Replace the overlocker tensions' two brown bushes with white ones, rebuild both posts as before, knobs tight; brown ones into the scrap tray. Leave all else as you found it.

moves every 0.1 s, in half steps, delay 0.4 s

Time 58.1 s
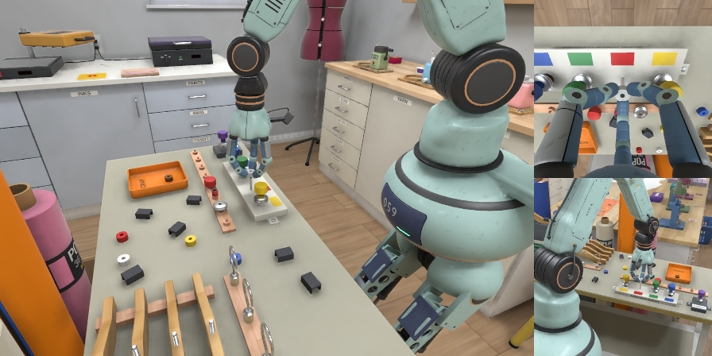C530 R492586408500600500485500401015t500485646i513507646m486508646e543453400

R500534500
R500546500t500508496i490495495m509494495
R500538500t500503499i497498499m503498499
R500524500t500499500i501501500m499501500
Rt500497500i503501500m497502500
R500502500t500496500i504502500m497502500
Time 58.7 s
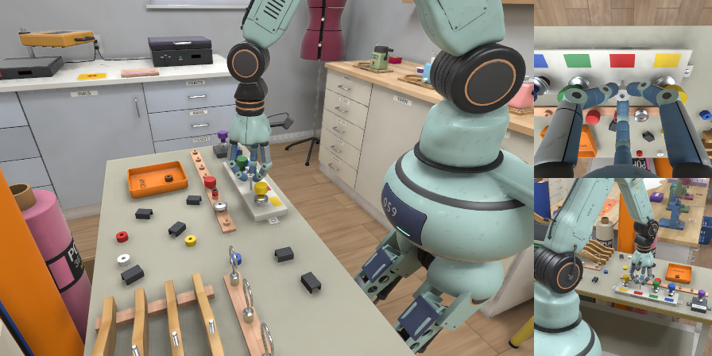C530 R492590408500600500485500401015t500485646i513507646m486508646e540455400

hold
Rt500497500m498501500
R500500500i502501500m498501500
R500488500t500498500
R500470500t500494500i507504500m495503500
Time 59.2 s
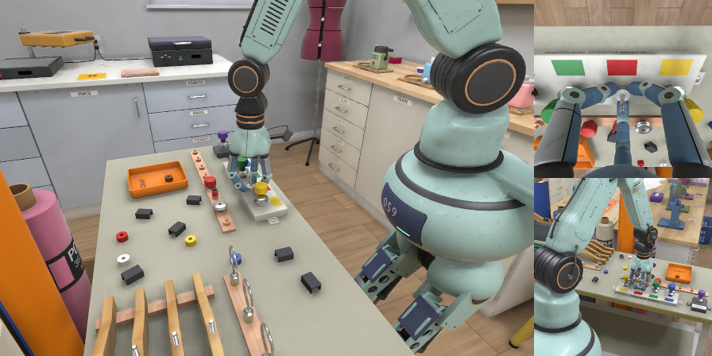C530 R492595408500600500485500401020t500482646i515508646m484509646e536459401

R500448500t500492500i507504500m494504500
R498436499
R488448488
R475468473
R455490453
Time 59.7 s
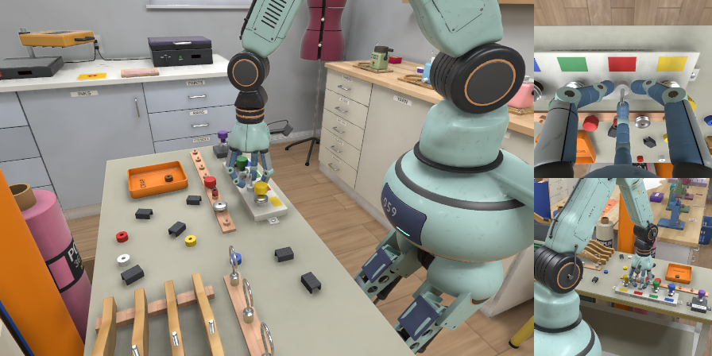C530 R492591408500600500485500401030t500477646i520511646m480512646e539457400

R441506441i501501500
R442528439
R450548446
R467562465
R487564485
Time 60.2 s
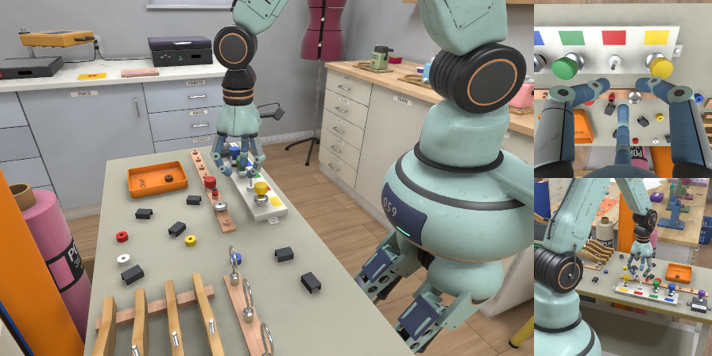C530 R487581402500600501485501401040t500472646i524513646m476514646e543453398

R497550497
R500530500t500504500i497498500m503498500
R500514500
R500506500i497498500m503498500
Rt500504500i496498500m503498500
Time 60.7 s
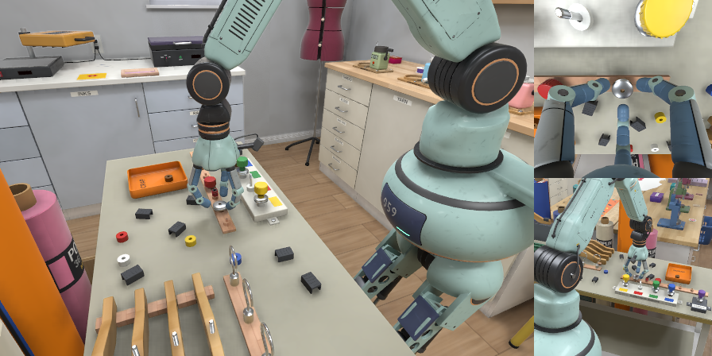C530 R476594391500600501485501401041t500472646i525514646m476514646e531464393

R499502502m503498501
Rt500504500i496498500m503498500
Rt500499500m499500500
R500502500t500499500i501500500m501499499
Rt500503499i496498499m506496498
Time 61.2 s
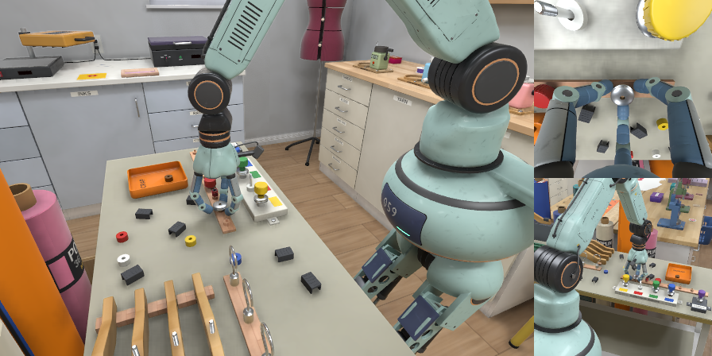C530 R476598390500600500485500401032t500477646i521512646m480512646e528467392

R500500500t500506498i494496497m509495497
R500488500
R500472500m506496497
R505450504i494498498
R510434511
R527440528
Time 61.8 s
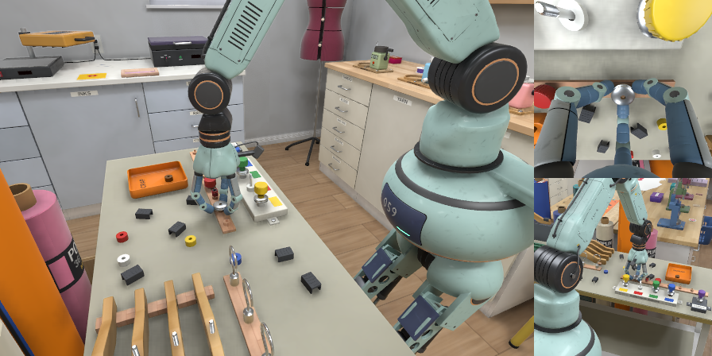C530 R476598391500600500485500401029t500478646i520511646m481511646e528467392

R543456546
R554474560
R558490561
R546502549
R529506533
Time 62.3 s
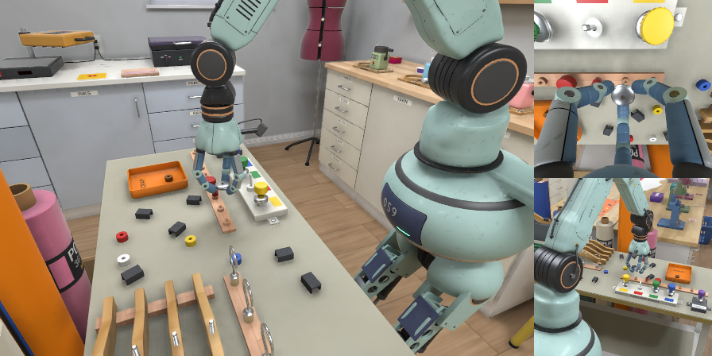C530 R479585394500600500485500401027t500478646i519511646m482511646e537458394

R515506516
hold
R500500500
hold
hold
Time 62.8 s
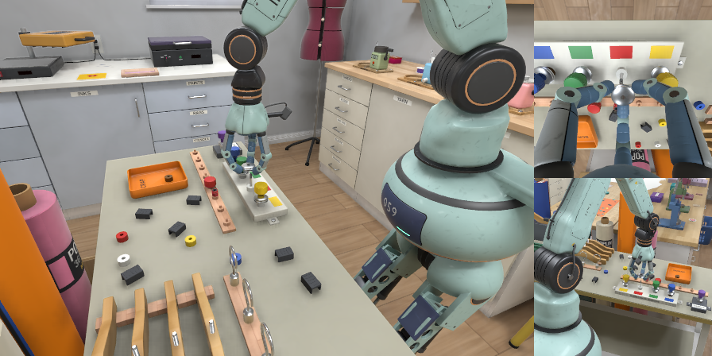C530 R491583407500600500485500401027t500478646i519511646m482511646e545452400

R500510500
R500522500
R500522500
R500514500
R500506500
hold
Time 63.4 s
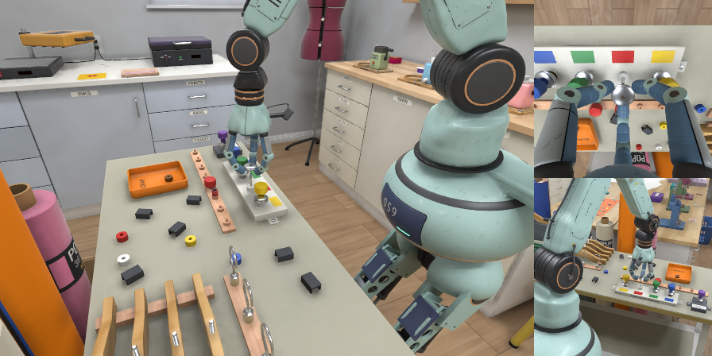C530 R492584408500600500485500401027t500478646i519511646m482511646e544452400

hold
R500506500
R500514500
R500524500
R500532500t500504499i496498499m504497499
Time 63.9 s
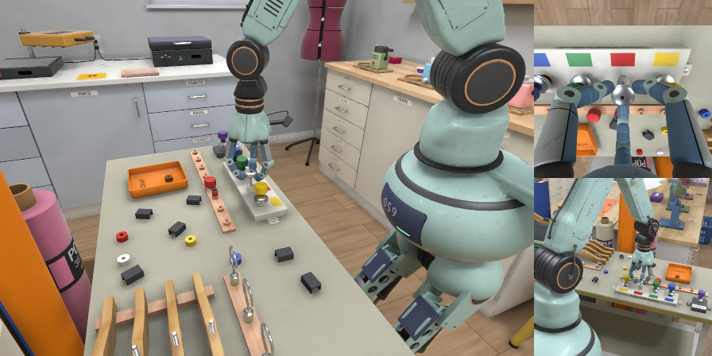C530 R492587408500600500485500401027t500478646i519511646m482511646e542454400

R500530500t500501500i499499500m501499500
R500518500t500499500i501500500m499501500
R500508500t500497500i503502500m498501500
Rt500497500m497501500
Rm498501500
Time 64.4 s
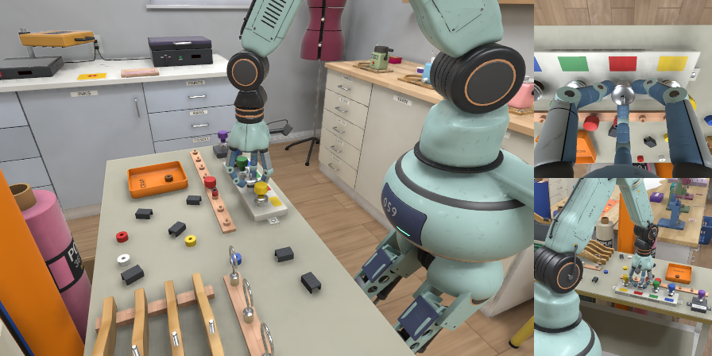C530 R492593408500600500485500401028t500478646i519511646m482511646e539457400

Rt500498500m498501500
R500496500m498501500
R500482500i501501500
R500464500t500505500i496498500m503498500
R498446499t500503499i497498499m504497498
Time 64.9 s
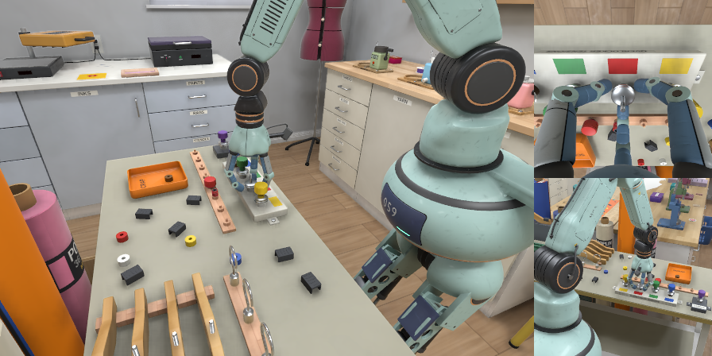C530 R492595408500600500485500401035t500475646i522513646m479512647e537458401

R492436499t500504500i497498500m504498500
R468454492t500502499i497499499m503498499
R443482485t500502499i497499499m503498499
R425508481t500501500i499500500m501500500
R419526481t500501500i498499499m502499499
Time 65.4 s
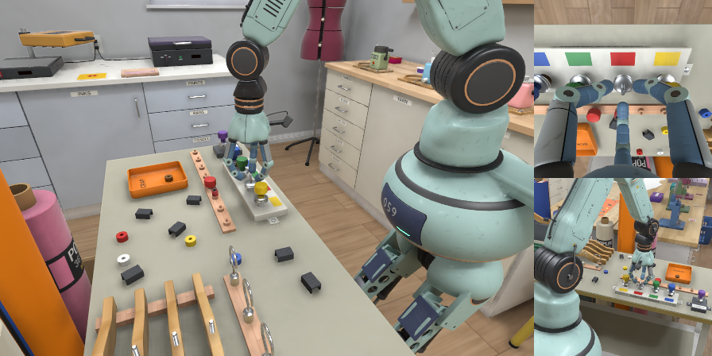C530 R491586408500600500485500401030t500477646i520511646m480511646e542454400

R437548485t500501500
R460562491t500499500i500499500m501500500
R480554495t500501500i499499500m502499500
R495536498t500502501i499500502m501499502
R503518499i499499501m502499501
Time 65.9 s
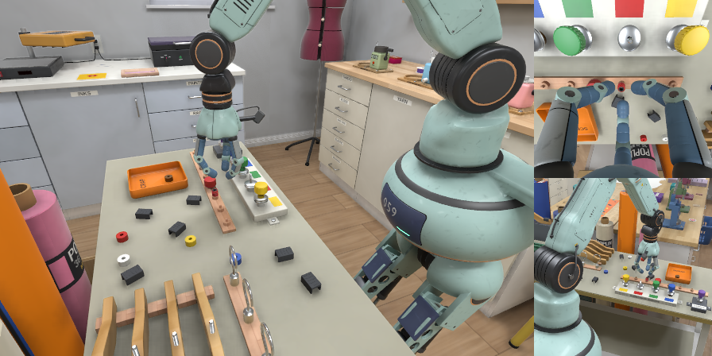C530 R476584404500600501485501401025t500479646i518511645m483510646e536459399

R502506501t500503501i498499501m502498501
Rt500504500i496498500m504498500
Rt500505500i496498500m504498500
Rt500505500i496498500m504498500
Rt500505500i496498500m504498500
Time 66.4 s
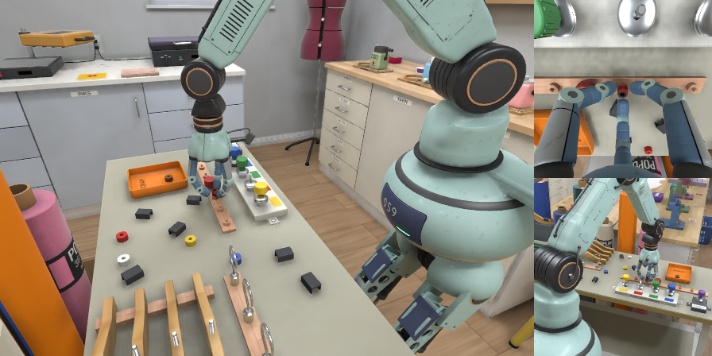C530 R471596403500600501485501401021t500481646i517510646m485509646e527467398

Rt500501500i500499500m501499500
Rt500503498i496497497m505497497
R500500500t500504497i494496496m506496496
R500488500t500508496i490495495m510494494
R500472500t500508496i490494495m510494494
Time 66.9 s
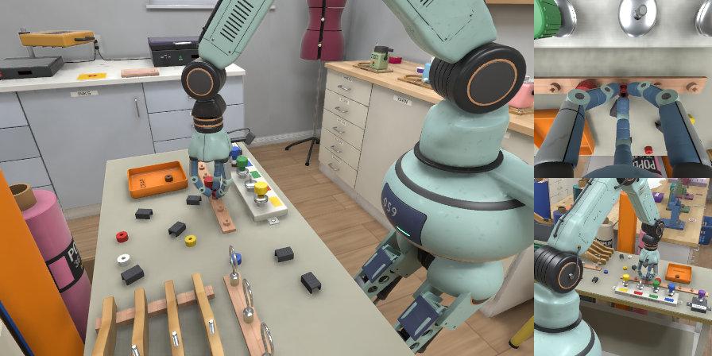C530 R471596403500600500485500401012t500487647i513508647m489507647e527467399

R504452500
R514440502
R533448509
R555466514
R571484519
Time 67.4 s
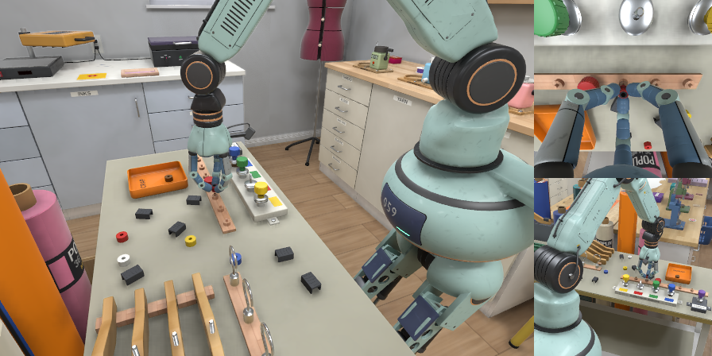C530 R471591403500600501485500401010t500487646i512507646m490506646e529466398

R576496521
R561504516
R540508509
R518506504
hold
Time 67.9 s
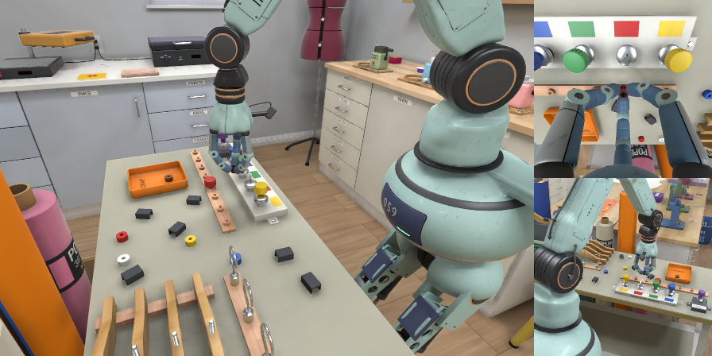C530 R484582406499600500485500401010t500487646i512507646m490506646e541455399

hold
hold
hold
R500504500
R498506499
R498508499
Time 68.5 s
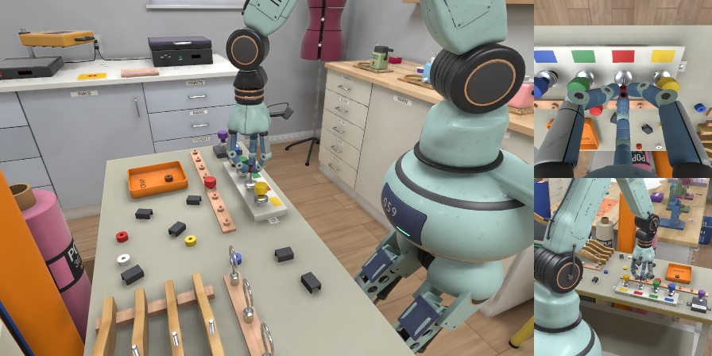C530 R492583408500600500485500401010t500487646i512507646m490506646e545452400

R500510500
hold
R500502500
hold
hold
R500514500
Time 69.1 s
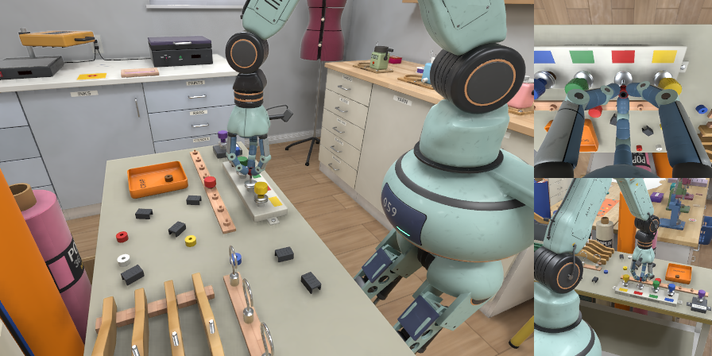C530 R492585408500600500485500401010t500487646i512507646m490506646e544453400

R500526500t500506497i492496496m507495496
R500524500t500502499i497499499m502498499
R500516500t500499500i501500500m499501500
R500508500t500497500i503501500m497502500
Rt500496500i504502500m497502500
hold
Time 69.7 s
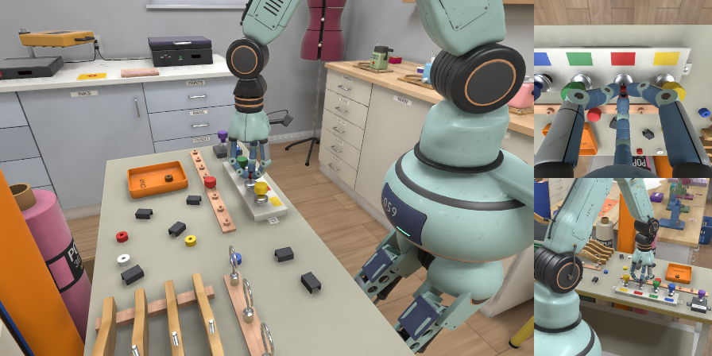C530 R492587408500600500485500401010t500487646i512507646m490506646e542454400

Ri501501500m497502500
R500498500500498500500t500499500
R500486500500484500500m498501500
R499470502500468500500t500494500i505503500m494503500
R495460502500462500500t500491500i507504500m492504500
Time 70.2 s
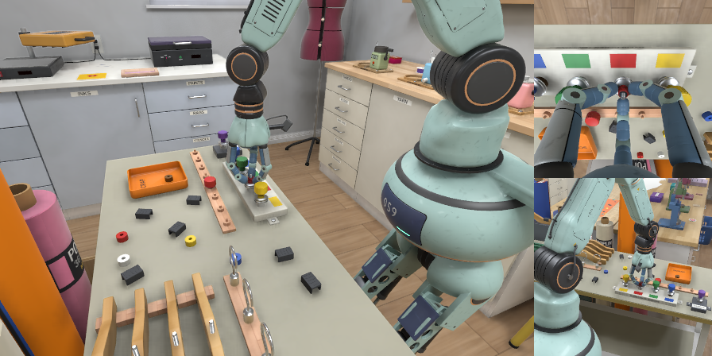C530 R492590408500600500485500401018t500483646i515509646m487508646e540456400

R485460504500460500500
R463474510500460500500t500496500
R442492516500462500500
R428502518500462500500
R423508520500462500500
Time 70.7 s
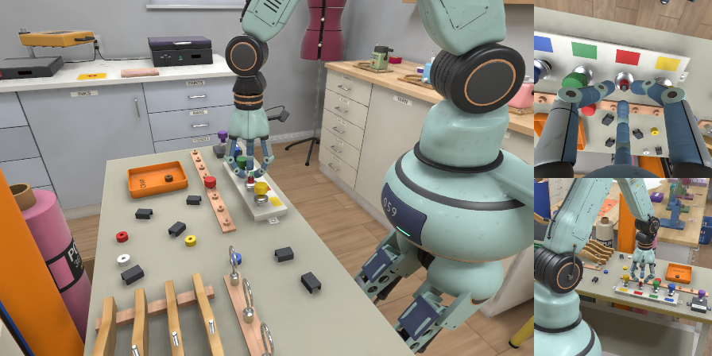C530 R491584408500600500505500400029t500477646i519511646m481511646e544453400

R429522521502462501500
R442540517502464501500
R460556511499478502500
R480562504499492502500
R495548502
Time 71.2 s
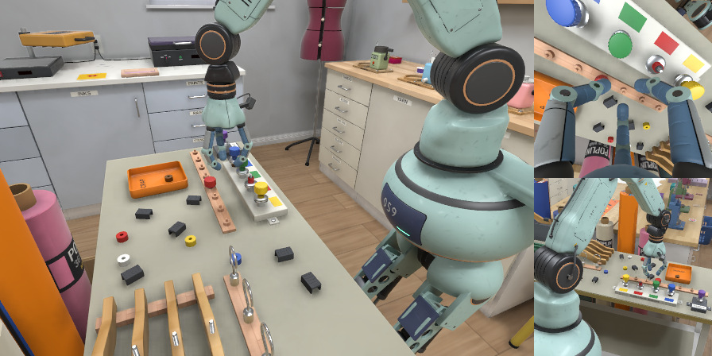C530 R475581412500600500541500409037t500473646i523513646m477513646e537458402

R500528500t500504500i496498500m504498500
R500514500
Rt500504500i496498500
R500502500t500504500i496498500m504498500
Rt500504500i496498500m504498500
